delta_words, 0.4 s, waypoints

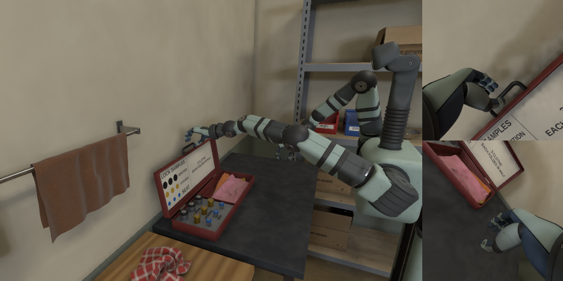R 357 474 1161, 0 100 0, -91 0 41, 30, tips 13 18 104, 18 61 105, 3 61 105, -10 61 102. L -89 343 1059, -56 79 25, 72 61 -33, 24, tips 12 -21 105, 17 -58 105, 4 -58 105, -10 -58 102. Base. Camera 616, -1 30 95, 100 2 0

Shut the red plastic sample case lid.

R right 0t500500500i500500500m500500500r500500500 L left 17 down 20 away 8 tipaway 0 open 1t500500500i500500500m500500500 B500500500
